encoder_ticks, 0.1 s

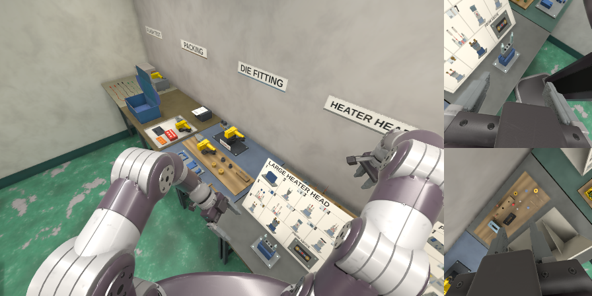R joints 41 28 21 70 -1 50 45, 450 -530 313, 13 -13 -98, -99 -10 -12, 40. L joints -14 7 59 88 58 54 -148, 317 -34 222, -29 -63 -72, -91 42 0, 94. Torso joints 798. Base. Camera 25 -5 879, 73 1 -69, 1 -100 0
2511,2372,2287,2842,2036,2614,2557,40,1892,2132,2714,3051,2705,2661,365,94,798,0,0,2048

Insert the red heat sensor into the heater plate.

2510,2368,2288,2845,2036,2612,2557,40,1894,2130,2714,3053,2704,2662,363,94,798,6,-25,2087
